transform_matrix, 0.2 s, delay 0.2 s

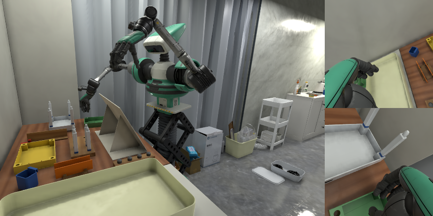R 398 -430 112, -3 13 -99, 28 -95 -13, 22, tips 16 29 123, 21 64 125, 4 67 125, -12 68 121, -27 70 109. L 500 240 461, 1 0 -100, -100 0 -1, 96, tips 15 12 123, 21 -106 124, 4 -106 125, -13 -107 122, -28 -104 102. Base. Camera 910 845 479, -70 -67 -25, -70 71 4
right matrix: 0.958 0.284 -0.033 0.398 0.286 -0.950 0.129 -0.430 0.005 -0.133 -0.991 0.112; gripper: 0.022; thumb: 0.016 0.029 0.123; index: 0.021 0.064 0.125; middle: 0.004 0.067 0.125; ring: -0.012 0.068 0.121; little: -0.027 0.070 0.109
left matrix: 0.000 -1.000 0.006 0.500 -1.000 0.000 -0.003 0.240 0.003 -0.006 -1.000 0.461; gripper: 0.096; thumb: 0.015 0.012 0.123; index: 0.021 -0.106 0.124; middle: 0.004 -0.106 0.125; ring: -0.013 -0.107 0.122; little: -0.028 -0.104 0.102
base: 0.000 0.000 0.000

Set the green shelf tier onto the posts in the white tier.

right matrix: 1.000 -0.025 0.011 0.331 -0.027 -0.981 0.192 -0.446 0.006 -0.192 -0.981 0.088; gripper: 0.026; thumb: 0.015 0.026 0.124; index: 0.021 0.068 0.125
left matrix: 0.000 -1.000 0.006 0.500 -1.000 0.000 -0.003 0.239 0.003 -0.006 -1.000 0.461
